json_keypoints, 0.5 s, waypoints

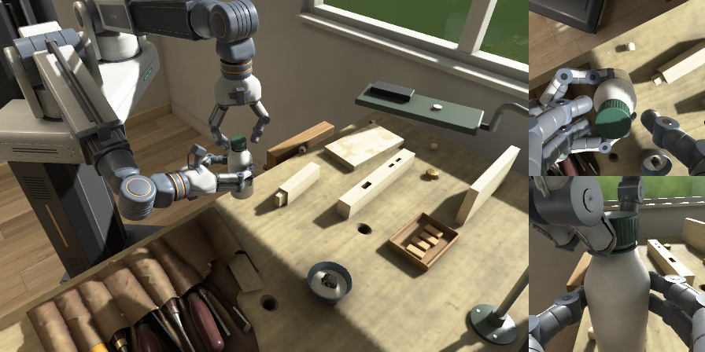R 497 -323 146, 70 69 -19, 71 -71 1, 46, tips 0 -31 145, 12 32 146, -12 32 146. L 499 -318 215, 0 -2 -100, 96 29 -1, 45, tips 0 32 145, 12 -31 146, -12 -31 146. Camera 599 -995 680, -5 77 -64, 100 7 0
{"right": {"points": [413.2, -405.6, 168.9, 473.3, -299.2, 145.6, 520.0, -345.9, 146.2], "thumb": [0.0, -31.1, 145.0], "index": [11.5, 31.9, 146.1], "middle": [-11.5, 32.2, 146.0]}, "left": {"points": [499.2, -315.1, 335.0, 530.6, -308.1, 214.9, 468.1, -327.3, 215.2], "thumb": [0.0, 31.5, 145.1], "index": [11.5, -31.0, 146.3], "middle": [-11.5, -31.1, 146.5]}}

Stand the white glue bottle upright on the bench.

{"right": {"points": [414.8, -407.4, 168.9, 480.4, -306.3, 145.6, 516.7, -342.9, 146.1], "thumb": [0.0, 3.7, 130.2], "index": [11.5, 5.0, 138.2], "middle": [-11.5, 4.2, 137.3]}, "left": {"points": [496.3, -308.7, 352.8, 539.0, -299.8, 233.0, 457.3, -326.4, 232.7], "thumb": [0.0, 45.2, 145.1], "index": [11.5, -44.2, 146.4], "middle": [-11.5, -43.9, 146.6]}}
